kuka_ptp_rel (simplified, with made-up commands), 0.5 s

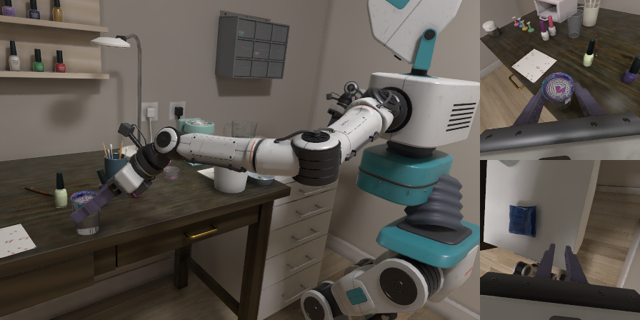R joints 54 47 -36 85 -101 98 24, 530 -291 62, 9 33 -94, 4 -94 -33, 24. L joints 124 110 -126 83 -128 43 -141, 374 818 56, 49 56 -67, 75 -66 0, 67. Torso joints 247. Camera -371 1031 438, 71 -63 -31, -64 -76 10

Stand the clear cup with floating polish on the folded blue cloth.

L: GRIP(60.9)
